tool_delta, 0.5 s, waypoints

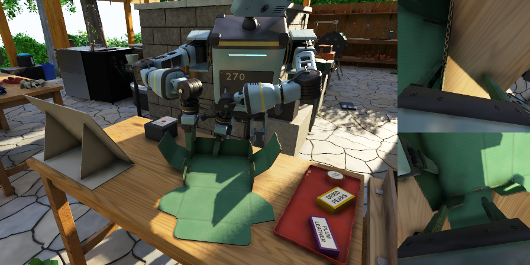R -34 421 832, 0 100 -4, -16 -4 -99, 80. L 73 494 925, -17 98 4, 17 -1 99, 96. Base. Camera 511, 0 42 91, 100 1 0

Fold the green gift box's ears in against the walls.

R499509508498500500501 L500477494500500500459 B500500500
